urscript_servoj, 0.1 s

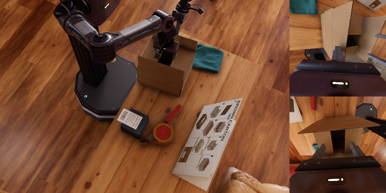R joints 111 25 -107 100 -72 21 67, 470 -46 314, -3 13 -99, -99 -15 1, 83. L joints 110 58 -117 118 -48 15 -19, 448 117 282, 8 -49 -87, 11 -86 49, 0. Torso joints 822. Base. Camera 804 -821 1624, -21 36 -91, 86 51 0
servoj([1.9395, 0.4435, -1.8670, 1.7453, -1.2502, 0.3634, 1.1780]) # right
rq_move(64) # right
servoj([1.9220, 1.0065, -2.0367, 2.0673, -0.8418, 0.2571, -0.3300]) # left
rq_move(255) # left
set_torso([0.822])
set_base([0.000, 0.000, 0.0000])

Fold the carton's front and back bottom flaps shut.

servoj([1.9080, 0.4377, -1.8773, 1.7447, -1.2291, 0.3313, 1.1829]) # right
servoj([1.9204, 1.0077, -2.0357, 2.0680, -0.8409, 0.2537, -0.3232]) # left
rq_move(253) # left
set_base([0.000, 0.000, 0.0002])
